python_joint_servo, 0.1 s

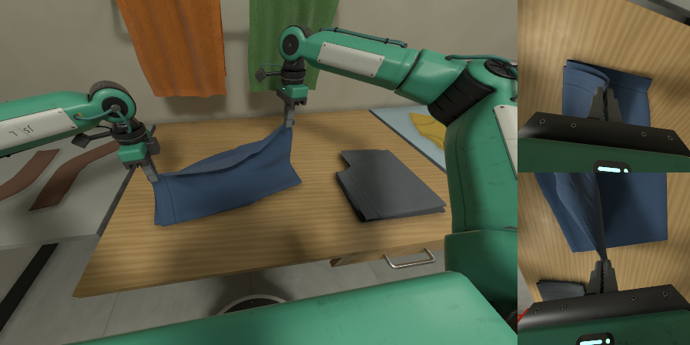R joints 108 34 -94 86 108 -99 -46, 623 -182 958, -9 0 -100, 99 15 -9, 2. L joints 105 51 -97 112 -75 94 -21, 513 236 887, -9 1 -100, 99 14 -9, 4. Torso joints 459. Base. Head -9 46. Camera 135 -12 1251, 69 -10 -72, -15 -99 0
right.servo_j([1.879, 0.602, -1.648, 1.503, 1.889, -1.736, -0.801])
right.gripper.move(0.002)
left.servo_j([1.832, 0.887, -1.686, 1.957, -1.315, 1.638, -0.363])
left.gripper.move(0.004)
torso.move(0.459)
base.move(0.000, 0.000, 0.000)
head.move(-0.151, 0.799)

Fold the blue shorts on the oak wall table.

right.servo_j([1.835, 0.557, -1.657, 1.413, 1.866, -1.727, -0.853])
right.gripper.move(0.001)
left.servo_j([1.807, 0.872, -1.693, 1.907, -1.316, 1.632, -0.385])
left.gripper.move(0.003)
